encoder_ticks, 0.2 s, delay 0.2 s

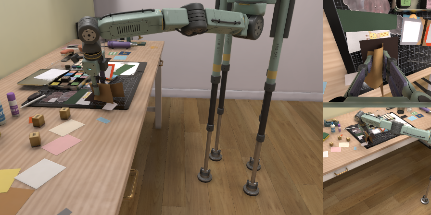R joints 21 101 115 38 -135 -86 -154, 714 -470 810, -27 -15 -95, -94 -17 29, 24. Torso joints 589. Camera 1497 138 1192, -83 -36 -43, -40 92 0
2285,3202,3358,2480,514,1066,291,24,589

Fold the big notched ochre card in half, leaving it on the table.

2261,3262,3392,2597,522,1137,237,7,588
